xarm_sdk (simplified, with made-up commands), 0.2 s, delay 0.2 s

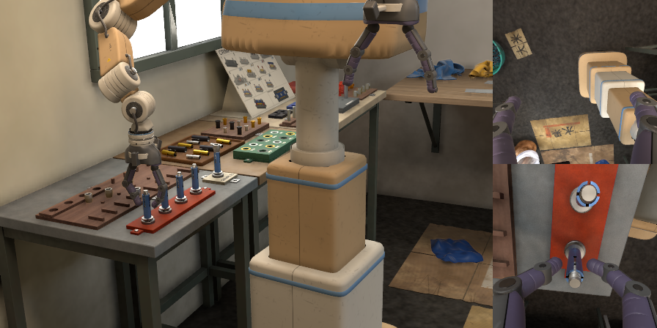R 204 -361 55, 0 0 -100, -18 98 0, 28, tips 0 -23 146, 0 22 146. L 294 285 415, 0 0 -100, 0 -100 0, 126, tips 0 75 146, 0 -74 147. Base. Camera 1383 713 641, -79 -53 -30, -54 84 -3
right.set_servo_cartesian([204.5, -360.7, 54.6, -179.9, -0.1, -169.5])
right.set_gripper_position(192)
right.move_thumb(0.0, -23.2, 145.5)
right.move_index(0.0, 21.9, 146.2)
left.set_servo_cartesian([293.8, 285.1, 414.6, 180.0, 0.1, 0.0])
left.set_gripper_position(850)
left.move_thumb(0.0, 74.6, 146.0)
left.move_index(0.0, -74.0, 146.6)
base.move(0.0, 0.0, 0.0)

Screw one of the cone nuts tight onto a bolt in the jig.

right.set_servo_cartesian([203.3, -361.8, 76.7, -179.9, -0.1, -169.0])
right.set_gripper_position(203)
right.move_thumb(0.0, -22.9, 145.5)
right.move_index(0.0, 23.0, 146.1)
left.set_servo_cartesian([293.8, 285.1, 414.6, 179.9, 0.0, 0.0])
